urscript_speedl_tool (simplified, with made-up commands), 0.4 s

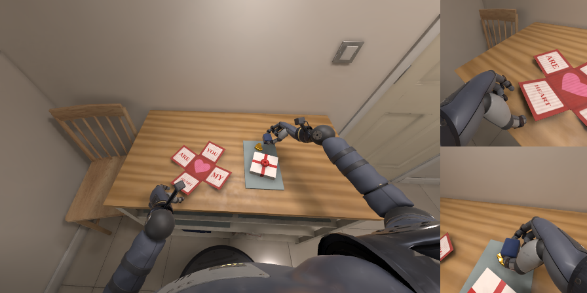R 221 553 489, -66 75 2, 3 0 100, 23, tips 15 20 124, 15 72 125, 7 44 63, -10 42 57, -22 42 51. L -180 608 246, 27 87 40, 83 0 -56, 40, tips 15 -9 125, 15 -84 126, 6 -44 75, -10 -40 66, -21 -39 60. Base. Head -12 52. Camera 636, 0 78 62, 100 0 0

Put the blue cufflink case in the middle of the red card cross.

right: speedl(in_tool([0.160, -0.069, 0.110, -0.25, 0.01, 0.28]), a=5)
right: rq_move(232)
right: set_thumb([0.000, 0.000, 0.000])
right: set_index([0.000, 0.000, 0.000])
right: set_middle([0.000, 0.000, 0.000])
right: set_ring([-0.002, 0.004, -0.003])
right: set_little([0.000, 0.000, 0.000])
left: speedl(in_tool([0.000, 0.000, 0.000, 0.00, 0.00, 0.00]), a=5)
left: rq_move(149)
left: set_thumb([0.000, 0.000, 0.000])
left: set_index([0.000, 0.000, 0.000])
left: set_middle([0.000, 0.000, 0.000])
left: set_ring([0.000, 0.000, 0.000])
left: set_little([0.000, 0.000, 0.000])
set_base([0.000, 0.000, 0.000])
set_head([0.00, 0.00])
